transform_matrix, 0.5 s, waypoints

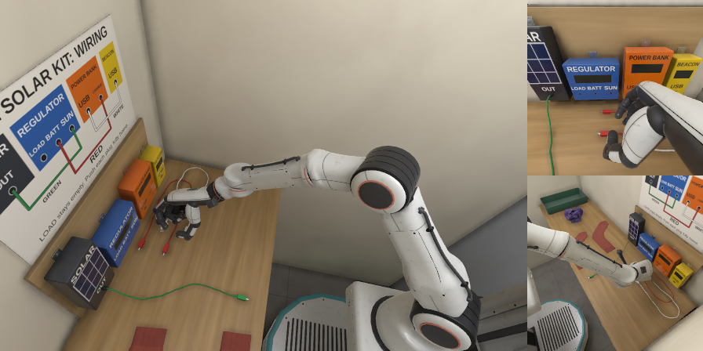R 755 -154 72, 18 53 -83, 95 -30 1, 16, tips 24 40 155, 25 93 156, 9 61 106, -14 57 94, -30 55 85. Camera 530 238 892, -2 -66 -75, -97 -15 16
matrix: 0.241 0.954 0.180 0.755 0.792 -0.300 0.532 -0.154 0.562 0.014 -0.827 0.072; gripper: 0.016; thumb: 0.024 0.040 0.155; index: 0.025 0.093 0.156; middle: 0.009 0.061 0.106; ring: -0.014 0.057 0.094; little: -0.030 0.055 0.085

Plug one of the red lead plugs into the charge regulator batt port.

matrix: 0.234 0.956 0.175 0.761 0.794 -0.292 0.533 -0.145 0.561 0.014 -0.827 0.056; gripper: 0.012; thumb: 0.024 0.044 0.154; index: 0.025 0.091 0.155; middle: 0.009 0.061 0.104; ring: -0.014 0.057 0.092; little: -0.029 0.055 0.084
